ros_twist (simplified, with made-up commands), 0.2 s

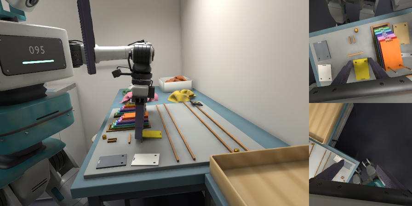R 370 -180 278, 0 0 -100, -71 -71 0, 128. L 371 147 35, -11 -5 -99, -33 94 -1, 68. Base. Camera 634 -414 294, -33 91 -26, 95 32 -7

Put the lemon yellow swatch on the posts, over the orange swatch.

right_twist: {linear: {x: 0.000, y: 0.000, z: 0.000}, angular: {x: 0.00, y: 0.00, z: 0.00}}
right_gripper: {position: 0.128}
left_twist: {linear: {x: 0.000, y: 0.000, z: -0.011}, angular: {x: 0.00, y: 0.00, z: 0.00}}
left_gripper: {position: 0.068}
cmd_vel: {linear: {x: 0.000, y: 0.000}, angular: {z: 0.00}}
